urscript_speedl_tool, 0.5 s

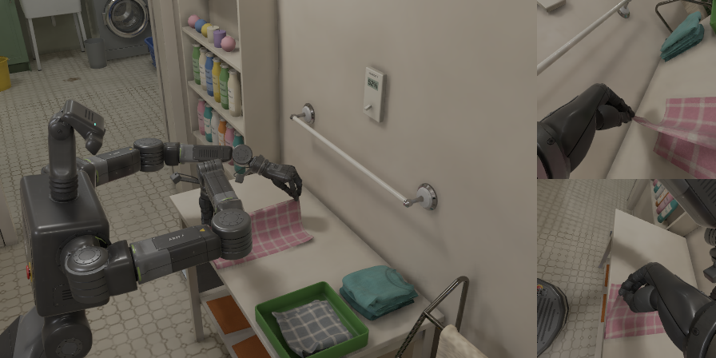R -218 991 1435, -8 97 -22, -4 22 97, 0, tips 14 52 119, 23 53 125, 4 54 124, -12 50 121, -28 52 109. L 63 991 1576, 47 88 -3, -82 44 37, 0, tips 13 -48 124, 22 -51 126, 4 -47 126, -12 -47 122, -27 -49 109. Base. Camera 1841, -1 50 86, 100 2 0

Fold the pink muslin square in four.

speedl(in_tool([0.014, 0.061, 0.063, 0.15, 0.02, 0.01]), a=5) # right
rq_move(255) # right
set_thumb([0.000, 0.000, 0.000]) # right
set_index([0.000, 0.000, 0.000]) # right
set_middle([0.000, 0.000, 0.000]) # right
set_ring([0.000, 0.000, 0.000]) # right
set_little([0.000, 0.000, 0.000]) # right
speedl(in_tool([-0.024, 0.069, 0.052, 0.07, 0.01, -0.01]), a=5) # left
rq_move(255) # left
set_thumb([0.000, 0.000, 0.000]) # left
set_index([0.000, 0.000, 0.000]) # left
set_middle([0.000, 0.000, 0.000]) # left
set_ring([0.000, 0.000, 0.000]) # left
set_little([0.000, 0.000, 0.000]) # left
set_base([0.000, 0.000, 0.000])
